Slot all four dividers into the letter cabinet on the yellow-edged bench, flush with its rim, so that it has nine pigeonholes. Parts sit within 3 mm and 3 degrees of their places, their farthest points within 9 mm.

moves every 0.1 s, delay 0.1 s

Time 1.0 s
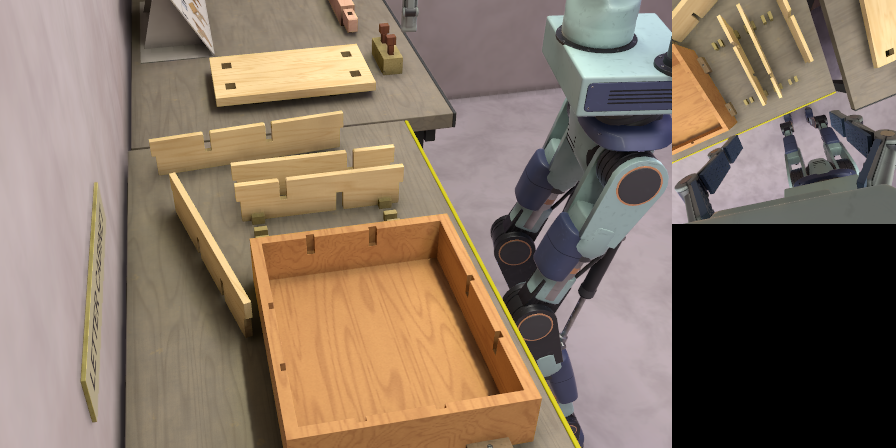C537 R527642594500600500496500600138e607539613

hold
B502502500
B509508500
B517516500
B524524500
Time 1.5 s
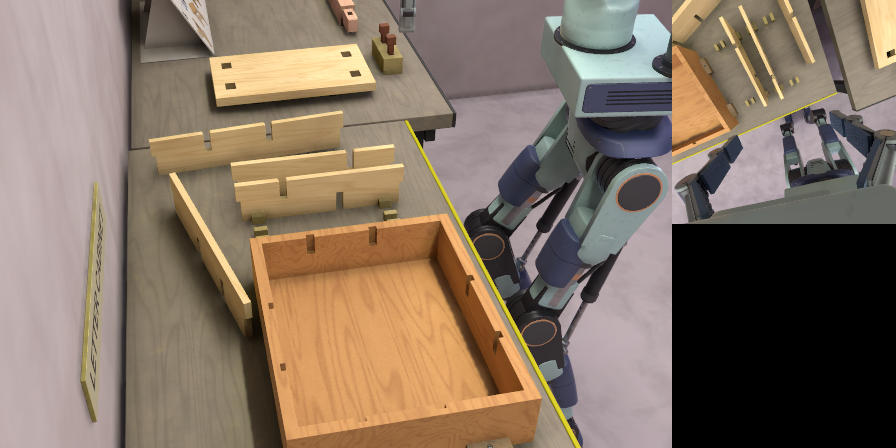C537 R525642592499600500496500600138e605539612

B530529500
B533531500
B532531500
B530529500
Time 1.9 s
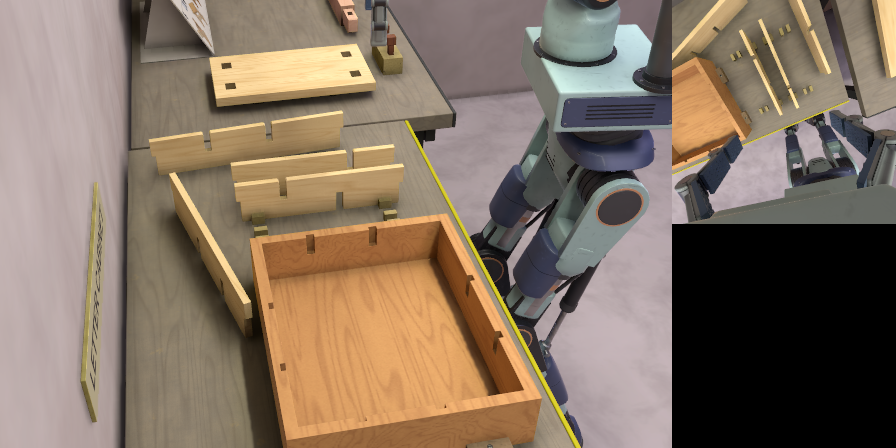C537 R510642577500600500496500600138e590539596

B525524501
B518518501
B510510500
hold
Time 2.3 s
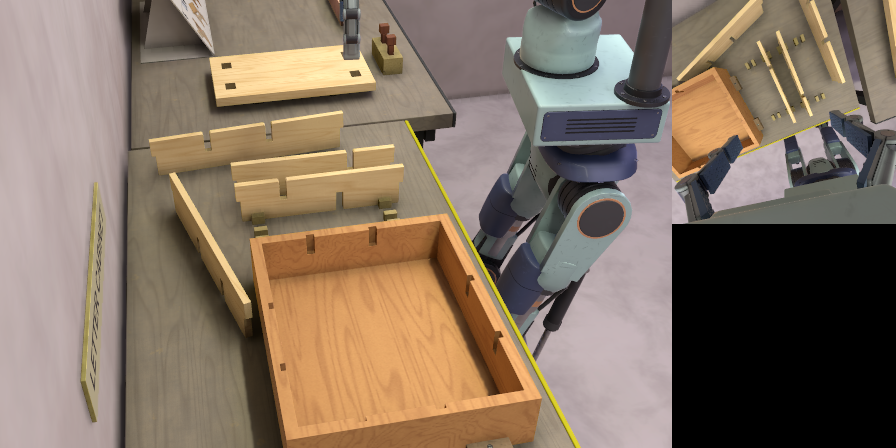C537 R502642568500600500496500600138e583539588

hold
hold
hold
hold
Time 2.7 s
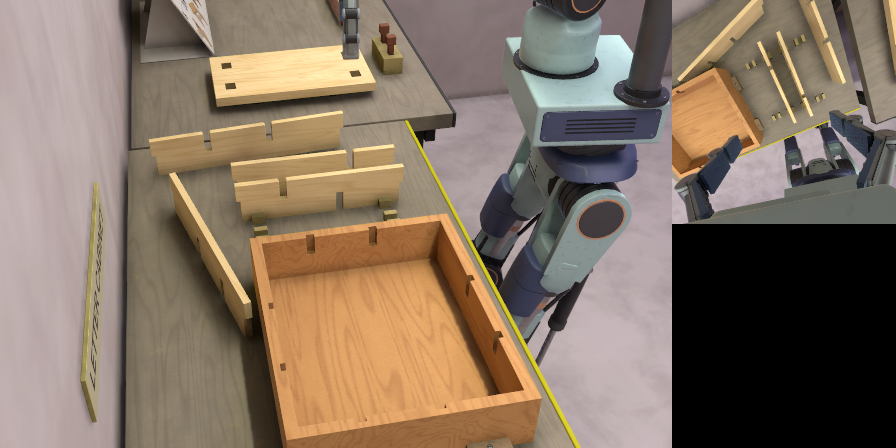C537 R502642569500600500496500600138e582539588

hold
R498502502500500500460
R494506505500499500460
R486514512500498500460
R477521519500497500460
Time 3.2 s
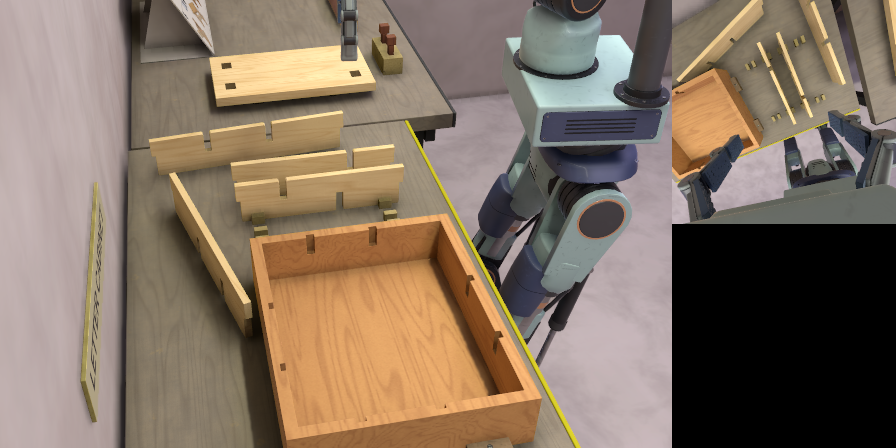C537 R501643569500600500495500600131e581539587

R471527524500496500460
R467531527500496500460
R466532528500496501460
R466533529500496501460
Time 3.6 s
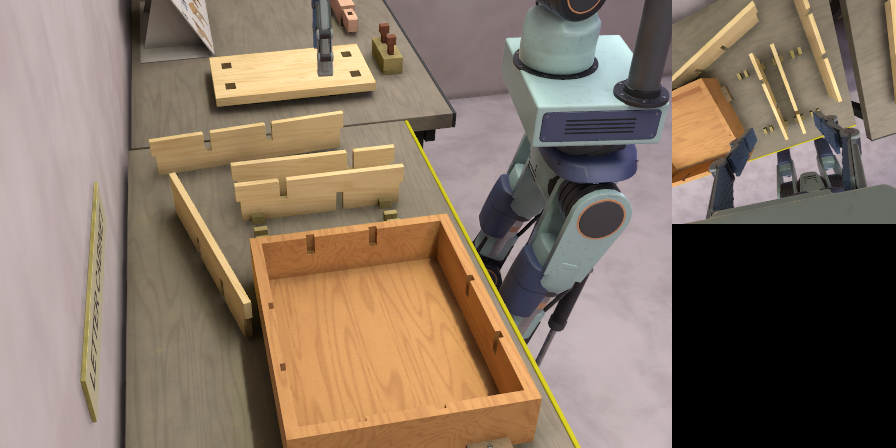C537 R488656581500600500489500599092e562544584

R466532528500496501460
R466532528500495501470
R466532528500495501500
R465532529500495501500
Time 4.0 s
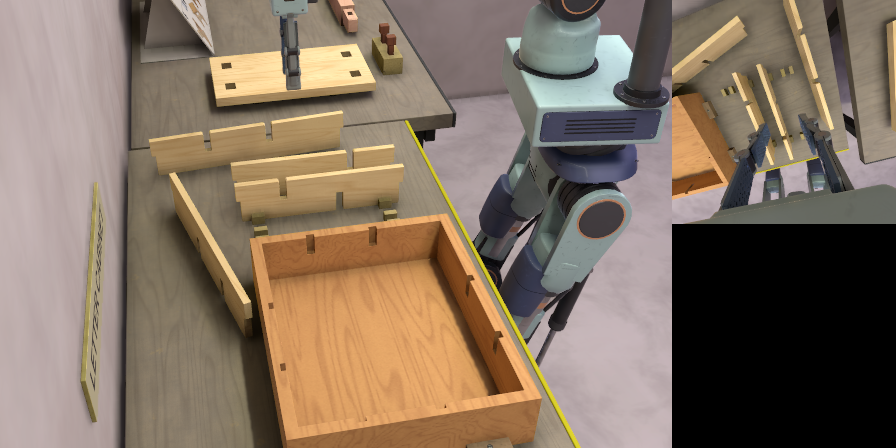C537 R473670594501600500482501598044e544554586

R466532528500496501500
R467533528501496501500
R469535525501496501500
R472536522500496501500
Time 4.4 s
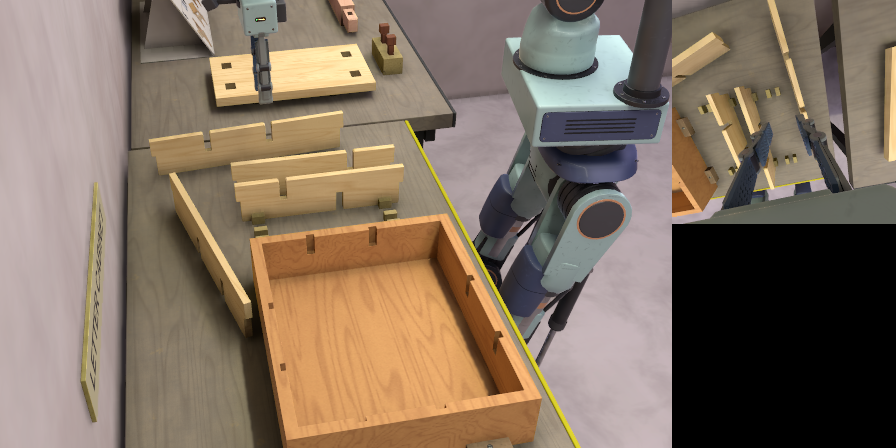C537 R460683605501600500477500597044e532564590

R481532515
R490526508500499501500
R496516502
R499508500
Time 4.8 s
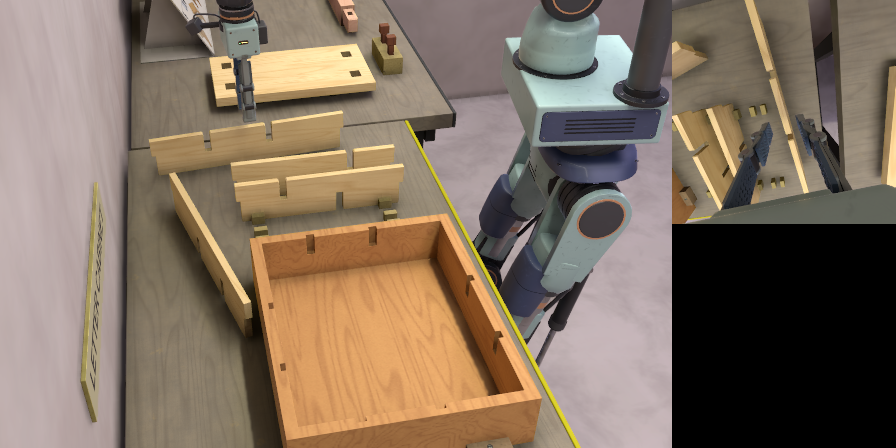C537 R452697612501600499473501596044e522576595

hold
hold
hold
R500505500
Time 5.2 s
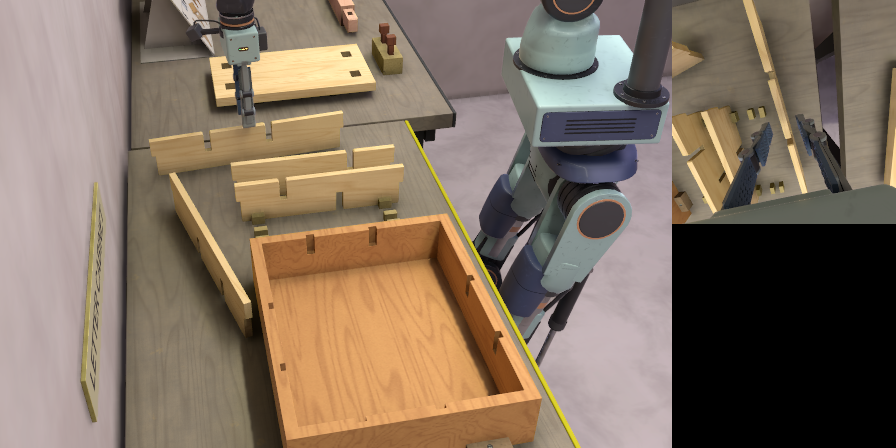C537 R452699612500600500473500596044e521577595

R500511500
R501519500
R501523499500499501488
R500522499
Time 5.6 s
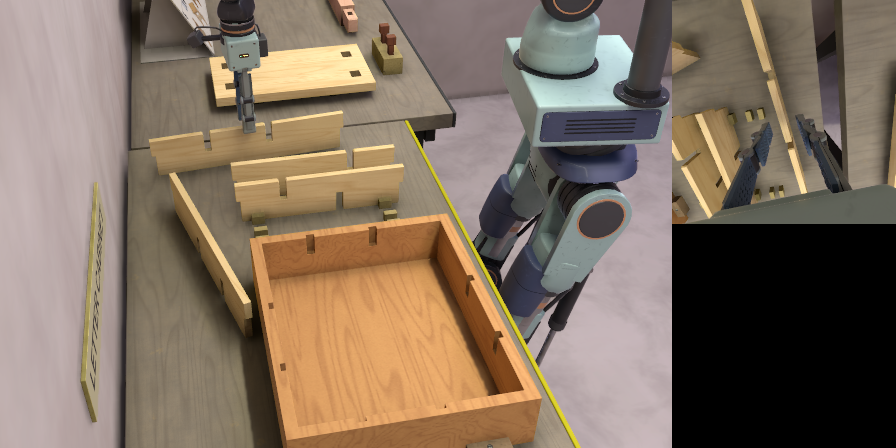C537 R452705612500600500473500596044e519581596

R500518500500500500460
R500511500
R500505500
R500501500
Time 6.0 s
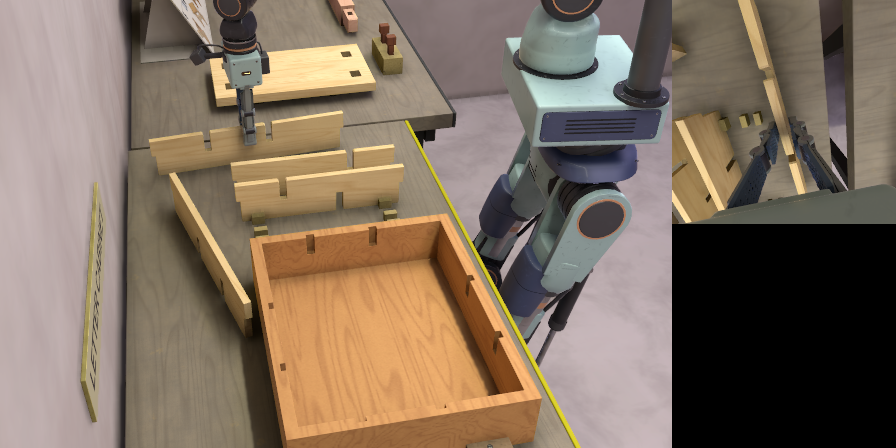C537 R452712612500600500472500596012e517584596

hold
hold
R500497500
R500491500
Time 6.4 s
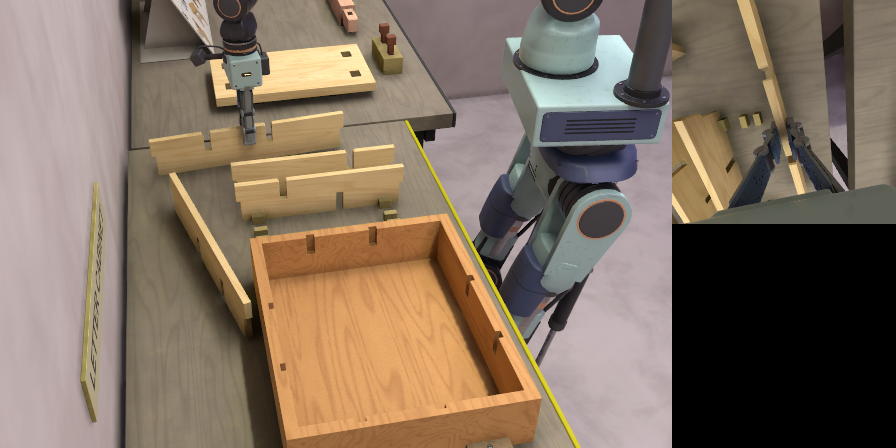C537 R452712612500600500472500596011e517584596

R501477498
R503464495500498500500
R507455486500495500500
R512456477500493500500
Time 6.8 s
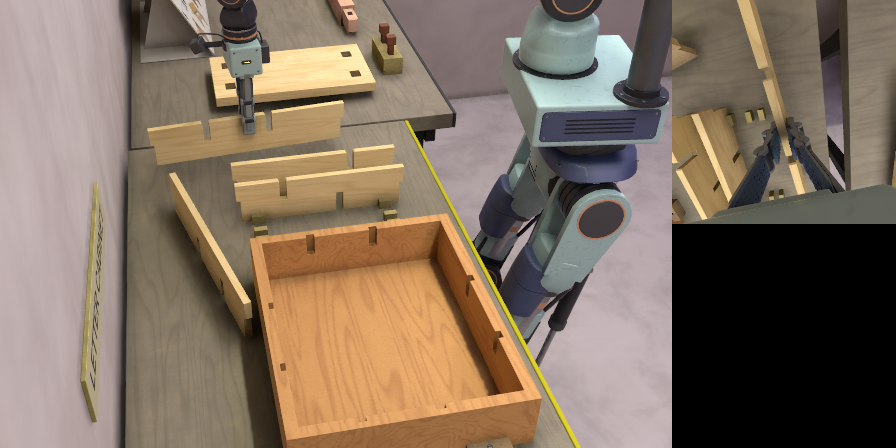C537 R453700610499600500470500595013e523574594

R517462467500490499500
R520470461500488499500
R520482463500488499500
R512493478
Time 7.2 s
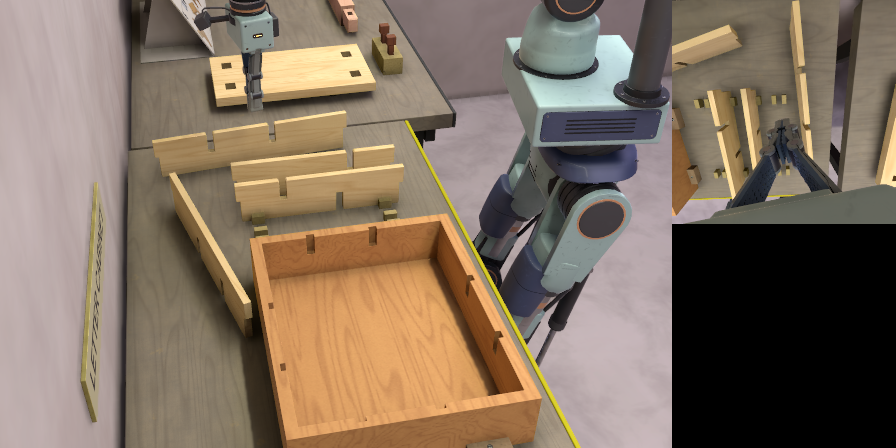C537 R460685595499600500456499590000e533563588

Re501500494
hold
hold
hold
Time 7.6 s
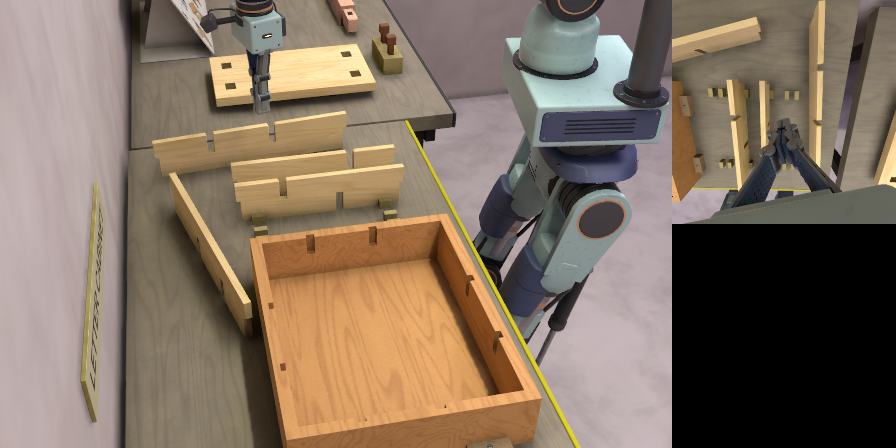C537 R462684592500600500452500588000e534562586

R498503504500501500540
R495507511500503500540
R489515525500508500540
R484523537500512500539
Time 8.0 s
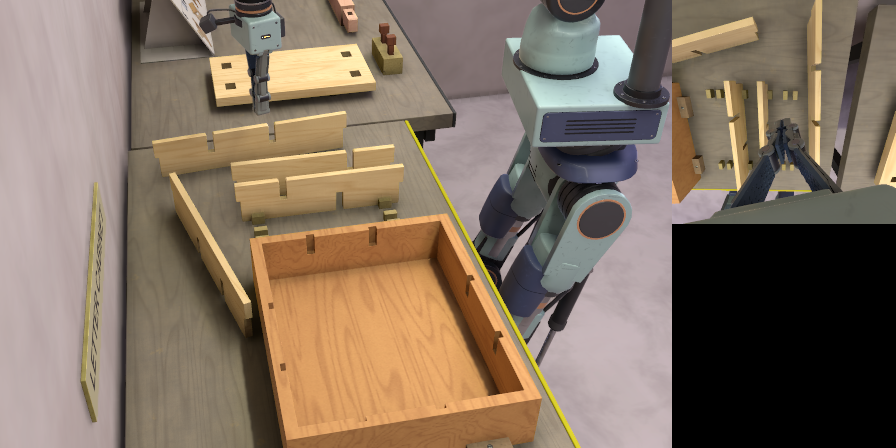C537 R461686595500600500455500590010e531565588

R483528538500512500500
R486526531500509500500
R492518519500506500500
R497510508
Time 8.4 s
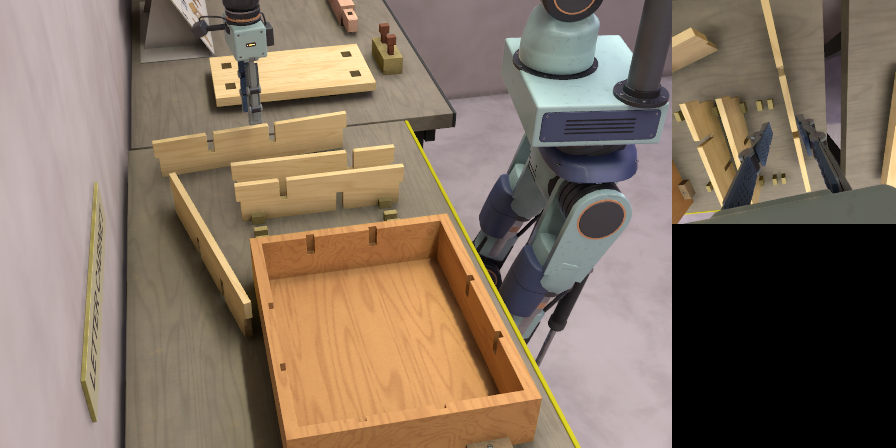C537 R454697610501600500470501595044e523575594

R499503501
hold
hold
R500500500
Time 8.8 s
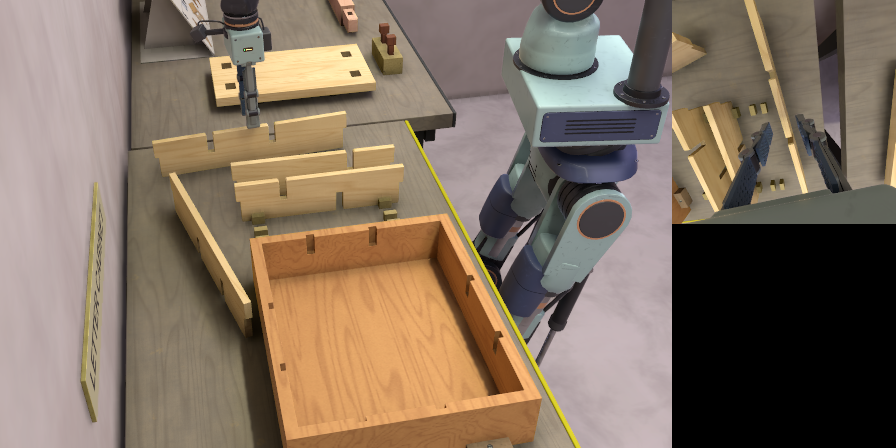C537 R454699611500600500471501596044e522576594

R500501500
R500505500
R500511500
R500519500
R499524500500500501488
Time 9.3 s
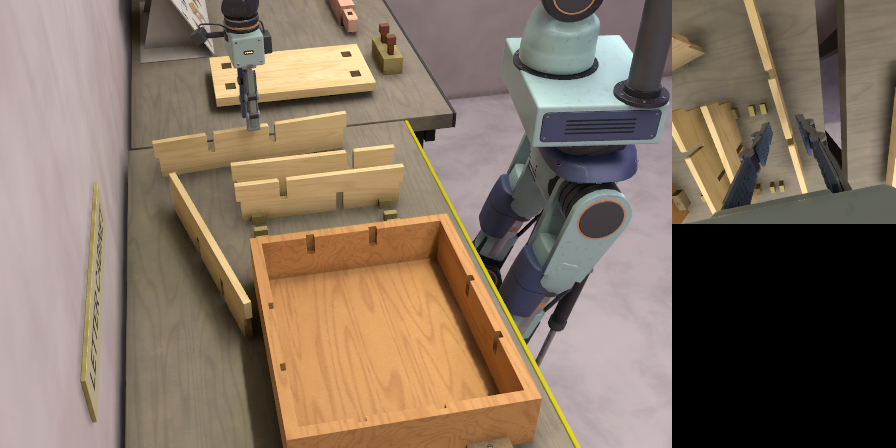C537 R454701611500600500471500596044e521577595

R499523500
R500519500500500500460
R500512500
hold
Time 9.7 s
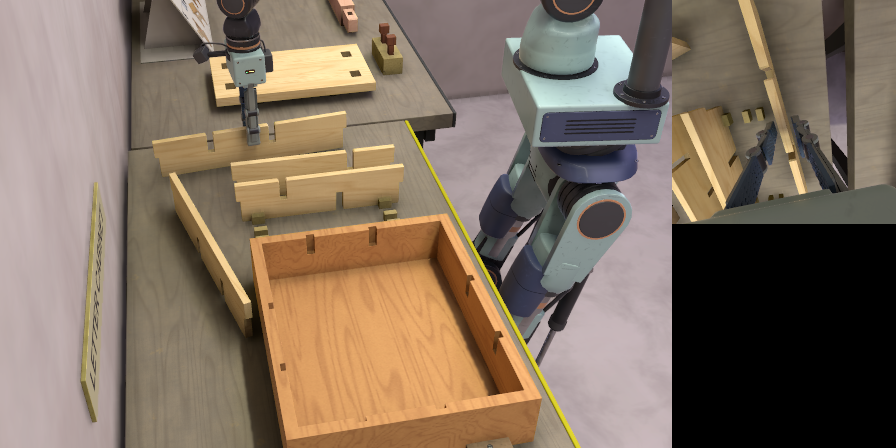C537 R454711611500600500471500596024e518582595

R501501500
hold
hold
R500497500
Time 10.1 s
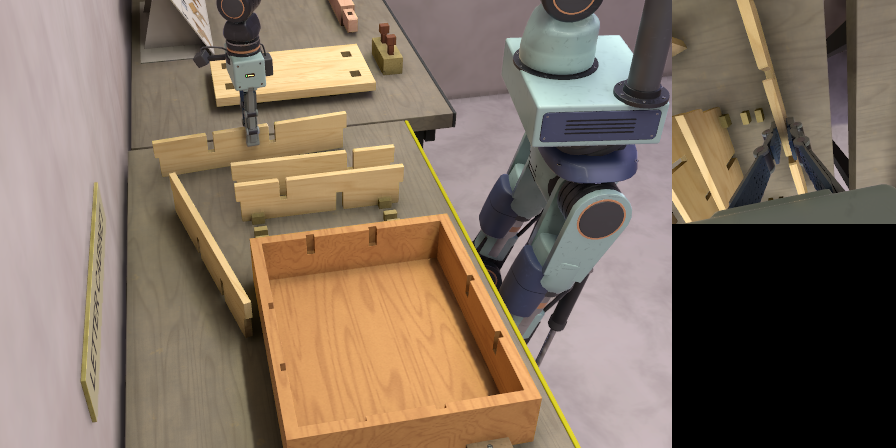C537 R454712611500600500471500596011e518583595

R500490500
R501474498500499500500
R504460493500498500500
R509452483500495500500
